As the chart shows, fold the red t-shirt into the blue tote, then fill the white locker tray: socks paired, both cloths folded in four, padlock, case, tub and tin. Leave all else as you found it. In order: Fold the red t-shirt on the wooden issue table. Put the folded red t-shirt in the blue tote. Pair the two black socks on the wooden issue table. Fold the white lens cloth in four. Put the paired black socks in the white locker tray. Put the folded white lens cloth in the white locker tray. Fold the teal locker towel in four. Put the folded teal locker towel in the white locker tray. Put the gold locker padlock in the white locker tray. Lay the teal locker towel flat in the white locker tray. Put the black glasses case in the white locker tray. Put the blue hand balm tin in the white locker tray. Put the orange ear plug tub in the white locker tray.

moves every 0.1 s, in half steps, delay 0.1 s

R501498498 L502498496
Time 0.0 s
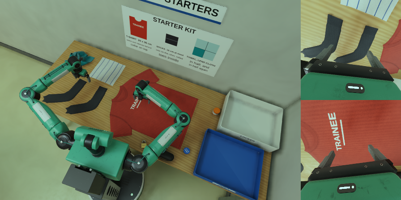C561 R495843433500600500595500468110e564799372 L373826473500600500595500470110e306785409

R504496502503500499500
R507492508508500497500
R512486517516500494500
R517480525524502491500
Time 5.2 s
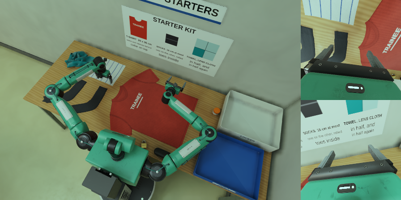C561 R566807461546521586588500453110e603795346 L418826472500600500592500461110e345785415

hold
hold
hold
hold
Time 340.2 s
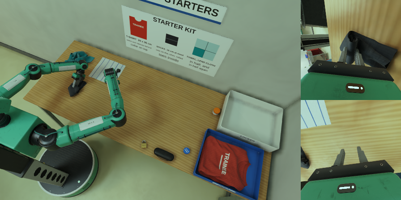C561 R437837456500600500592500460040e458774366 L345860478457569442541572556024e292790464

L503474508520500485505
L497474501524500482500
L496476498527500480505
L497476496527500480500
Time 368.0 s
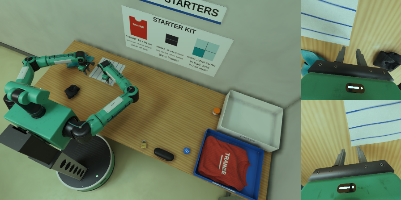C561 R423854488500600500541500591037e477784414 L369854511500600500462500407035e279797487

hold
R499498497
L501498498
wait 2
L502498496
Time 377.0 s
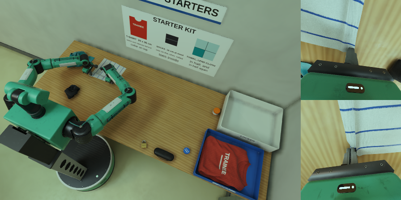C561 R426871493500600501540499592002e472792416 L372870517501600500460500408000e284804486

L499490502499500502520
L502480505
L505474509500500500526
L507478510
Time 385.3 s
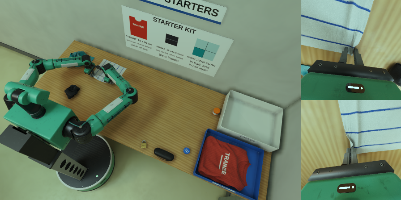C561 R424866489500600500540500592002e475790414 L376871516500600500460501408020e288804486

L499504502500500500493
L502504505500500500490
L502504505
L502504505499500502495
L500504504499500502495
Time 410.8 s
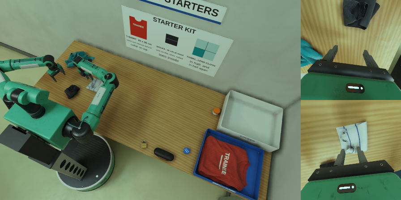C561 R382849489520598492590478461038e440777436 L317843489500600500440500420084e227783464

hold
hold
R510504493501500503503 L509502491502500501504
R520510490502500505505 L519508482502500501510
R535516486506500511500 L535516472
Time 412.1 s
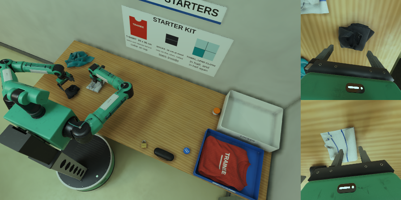C561 R400860483498600501592502460050e468785421 L335853475500600500440500420110e242791475

L503502495
hold
hold
R502502496 L501506498
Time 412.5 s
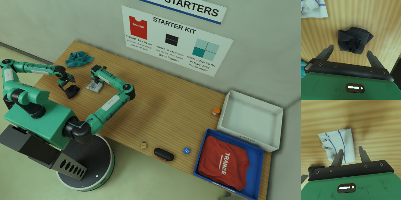C561 R402861482496600502592505460050e470786419 L336854474500600500440500420110e243792475

R502506496 L501514498
R500514496 L497528496
R499518497 L495536497
R500520496 L493540497
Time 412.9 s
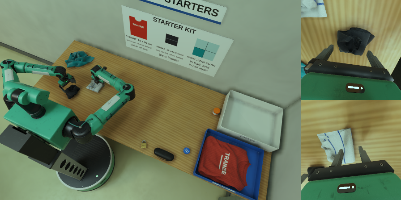C561 R402862482496600502592504460050e470787419 L336858474500600500440500420110e243794475

R500520496 L495536496
R501520498 L495532491
R501518498 L497526492
R501518498 L498522495
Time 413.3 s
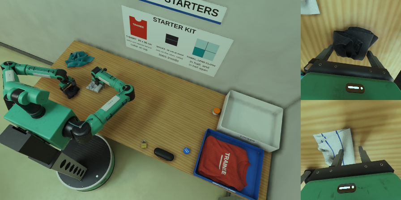C561 R402867482496600502592504460050e469790419 L335866473500600500440500420110e243797474

R499516497 L500518496
R501512498 L499512497
R501506498 L499508497
hold
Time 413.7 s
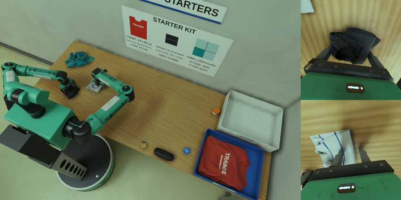C561 R402871482496600502592504460050e469792419 L334870473500600500440500420110e243799473

hold
hold
R499502497499500502495 L502502496497500501490
R496502498501500503489 L502502496497500501490
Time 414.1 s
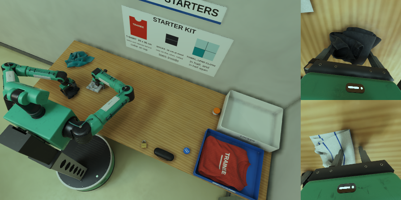C561 R402871482496600502592504460050e468792419 L334870473500600501440501420110e242799473

R494502499 L500502496499500502490
R491502500501500503494 L498502495499500502490
R490502502 L499502497499500502490
R490502502503500504493 L499502497497500501490
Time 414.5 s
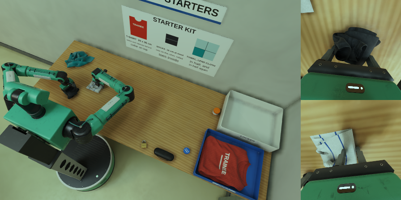C561 R401871482496600502592505460034e468792419 L335870472500600501440501420090e243799473

R490502502 L499502497497500501490
R490500502502500505493 L497502496499500502490
R488502501 L497502496499500502490
R493500501502502505494 L498502495499500502490
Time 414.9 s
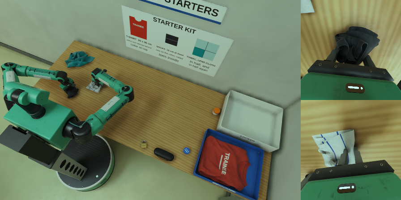C561 R400871483494600503592507461021e468793420 L335870473500600501440501420071e242799473

R492500503 L500502496499500502490
R493500501502500505500 L500502496499500502490
hold
L499502497498500499497
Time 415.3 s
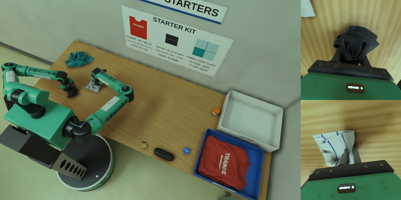C561 R398871483491600503591509460015e468793419 L334870472500600501440501420051e243799473

R498500499502500501500
L499502497499500502500
hold
hold
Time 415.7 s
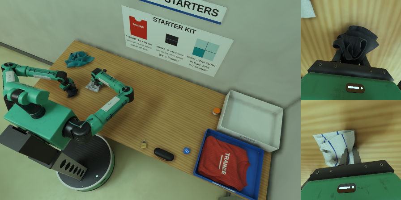C561 R398871483491599504591510460015e468794419 L334870473501600500440501420048e242799473

hold
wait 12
R498500499501500503497 L499502497500500500492
R498500499502500505492 L499502497500500500490
R497500501502500505495 L500502496499500502492
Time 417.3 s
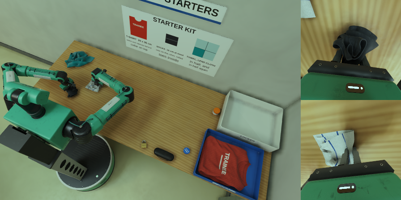C561 R398871484490599504591511460013e468794419 L334870473501600501440501420041e242799473

R497502501504500506496 L500502496499500502490
R497500501504500506500 L499502497499500502490
R498500499504500506496 L499502497500500500495
hold
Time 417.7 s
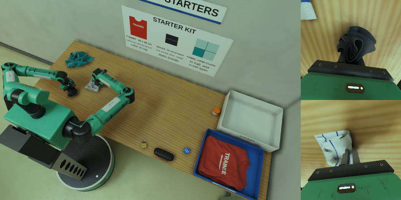C561 R397871484486599506591516461010e469795418 L334870473500600500440501420025e242799473

hold
hold
L499502497499500502490
L499502497499500502490
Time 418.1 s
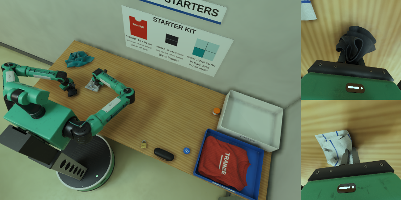C561 R397871484484598507590517461010e470795417 L334870472501600501440501420026e242799473

hold
hold
L499502497500500500490
L499502497500500500490
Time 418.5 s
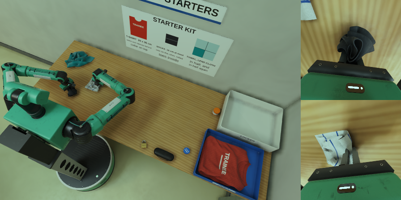C561 R397871484484598507590517461010e470795417 L334870472500600500440500420022e242799473

L499502497499500502490
L499502497499500502490
L501502498500500500490
hold
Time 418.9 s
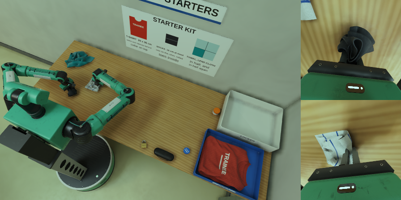C561 R397871484484598507590517461010e470795417 L334870472500600500440500420020e242799473

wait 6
R498494499e495490506 L499494497
R496486500499500497500e490486511 L501484498
R492474503497500492500 L501470498
R488464503496500489495 L504460497
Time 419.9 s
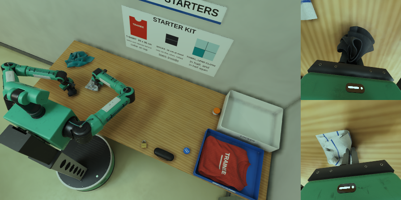C561 R396870484485599507590517461003e469794418 L334869473500600500440500420019e242798473

R485456504496500489500 L504452497
R488458503496500489500 L504452497
R489458504494500489500 L503452499e503476508
R489458504494500489500 L504452500
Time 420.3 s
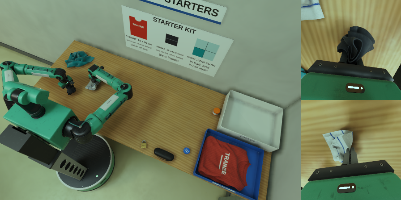C561 R394862486492600504591509460003e465788422 L335860472501600500440501420019e242795474

R492454503495496491500 L508452502
R500454500497490492500 L514452504
R515452500500482496500e501466503 L524452509499498502500
R529450498499474497500 L534450516499494502500
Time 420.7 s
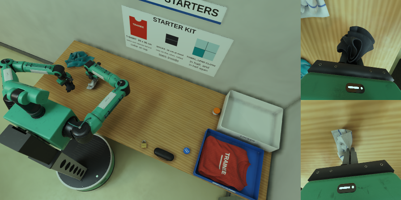C561 R392853487499600500593501463003e461783426 L336851473501600500440501420019e243791475

R539446496501468498500 L539450520500494500500
R540448494500466500500 L540452523500494500500
R537446495500466500500 L538452522500494500500
R537446495500468500500 L541450521500494500500
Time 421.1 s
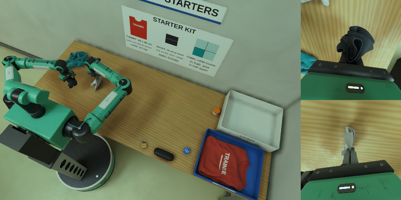C561 R399842487500600500599500483003e465776423 L344841478500600500444500417019e250788480

R537446495501468498500 L538450522500494500500
R540448494501466498500 L540452523502494501500
R540450494501466498500e522474481 L539456520502494501500
R543456493501466498500e523474480 L539460520503494499500
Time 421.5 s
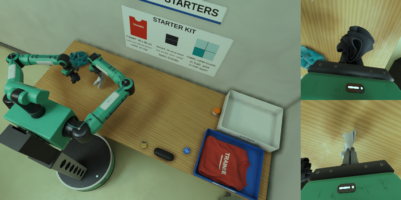C561 R406832486500600500600500507003e470771420 L352831483500600500447500415019e259784484

R545464494504468497500 L536472521503494499500
R548474496505468494500 L536482521504496497500
R548478496503468493500 L536486521504496497500
R550480497503468493500 L535488521505496498500e535490510
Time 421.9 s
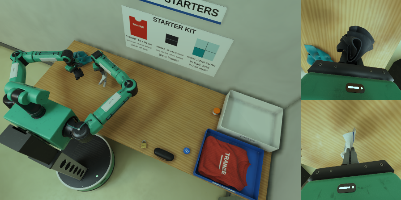C561 R416824485502600502595497531003e476766415 L360825488501600502450502414019e267782487

R548480496506468492500 L535488521505496498500e533490509
R548482496506468492500 L535488521505494498500e532492508
R548482496505468494500 L535488521504494497500
R550482497505468494500 L535488521506496496500
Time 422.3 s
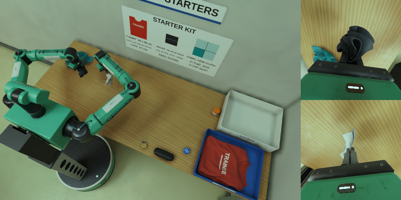C561 R426820485507600506585491552003e480764410 L367822493502600505452505412019e273780489

R548480496506468492500 L535488521506496496500
R548480496506468492500 L533488520505496498500
R548480496505468494500 L534488522505494498500
R548480496503466493500 L534488522506494496500
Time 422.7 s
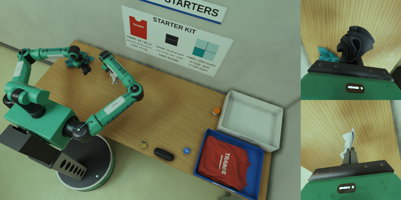C561 R436817485509599511570486570003e486762404 L374820497504600508454509412019e280779490

R548480496504466491500e520492472 L535488521
R548480496506468492500e521492470 L533488520504496497500
R546480497505468494500e517492473 L535488521506494496500
R546480497505468494500 L534488522506494496500
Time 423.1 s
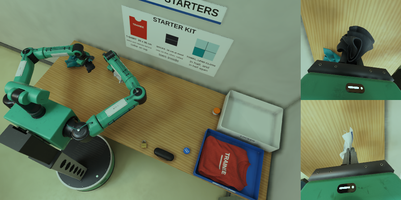C561 R446813484511598516551480584003e490761397 L382818502505599510456512411019e286777491

R546480497506468492500 L532488521506496496500
R543480498506470492500 L530486521506496496500
R535484496503476495500 L525490514
R523488498502484496500 L517492510503496499500
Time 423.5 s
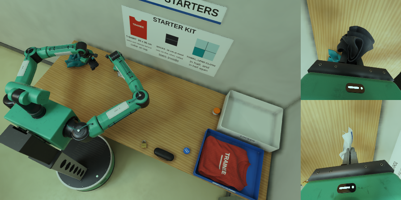C561 R456810484511597522529476592003e494760391 L389816507507599514459516410019e293776491

R512494499 Le509494500
R501496498501498498500
L496498498501498498500
hold
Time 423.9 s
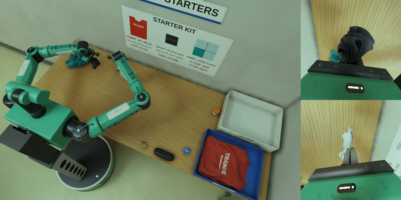C561 R459808484511597523522475594003e496760389 L391815508506599515460517410019e295775491

L498498499
hold
hold
L496498498503498499500
hold
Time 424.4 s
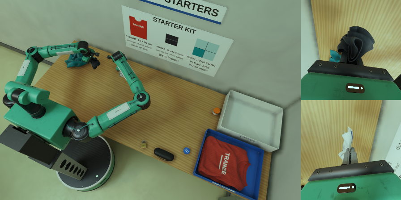C561 R459808484511597523522475594003e496760389 L391816508507599515460517410019e295775491

hold
L498498499
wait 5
B500499500
B500498500
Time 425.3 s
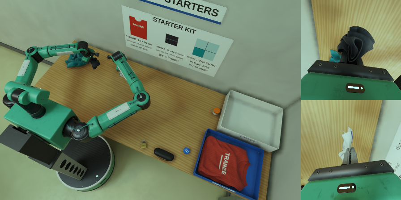C561 R459808484511597523522475594003e496760389 L391816508507598516460518410019e295775491

B500496500
B500495500
B500493500
B500492500
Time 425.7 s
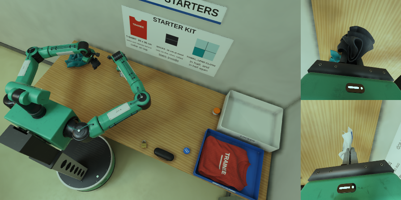C561 R460808483511597523522475594003e497760388 L392816508507598516460518410019e296775491

B500491500
B500491500
B500490500
B500490500
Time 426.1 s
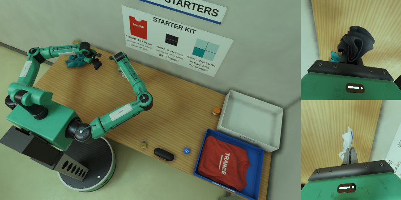C561 R464808482511597523522475594003e500760387 L395816506507598516460518410019e299775489

B500489500
B500489500
B500489501
B500490500
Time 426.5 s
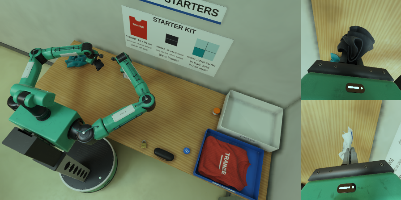C561 R468808480511597523522475594003e504760385 L399816505507598516460518410019e303775487

R498498499 B500490500
B500491500
B500492500
B500493500
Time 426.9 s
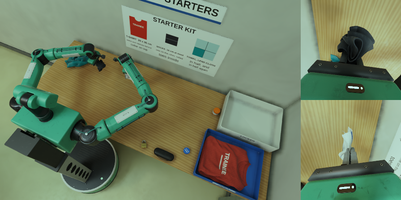C561 R472808479511597524522475594003e508760383 L403816503507598516460518410019e307775486

B500494500
B500495500
B500496500
hold
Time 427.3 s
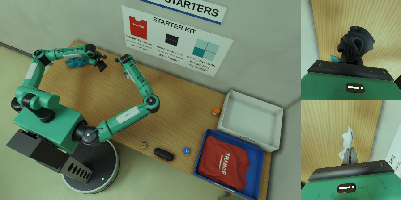C561 R474808477511597524522475594003e510760382 L405816502507598516460518410019e309775485

hold
B500499500
B500497500
B500496500
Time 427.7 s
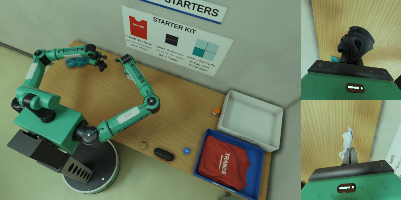C561 R474808477511597523522475594003e511760382 L406816502507598516460518410019e310775484

B500495500
B500494500
B500492500
B500491500
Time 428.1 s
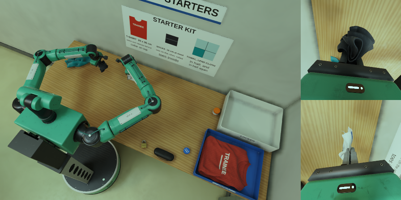C561 R476808476511597523522475594003e513760381 L408816501507598516460518410019e312775484

B500491500
B500490500
B500489500
B500489501
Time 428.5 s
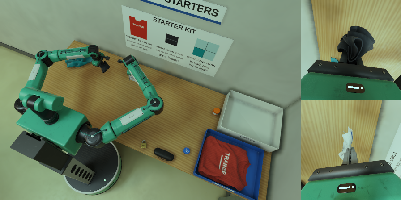C561 R480808475511597524522475594003e516760380 L411816499507598516460518410019e315775482

B500490501
B500490500
B501489500
B501490500
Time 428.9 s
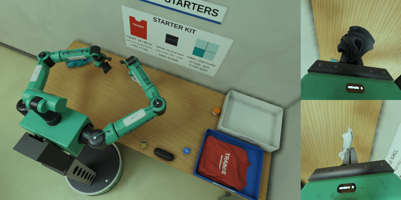C561 R484808473511597524522475594003e520760378 L415816498507598516461518410019e319775480

B500491500
B499492500
B500493500
B500494500
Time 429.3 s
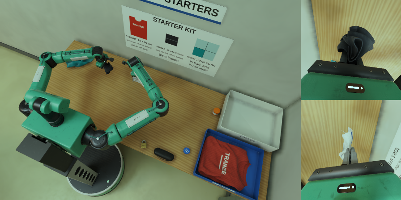C561 R488808472511597523522475594003e524760377 L419816496507598516461518410019e323775479

B500496500
B500497500
hold
hold
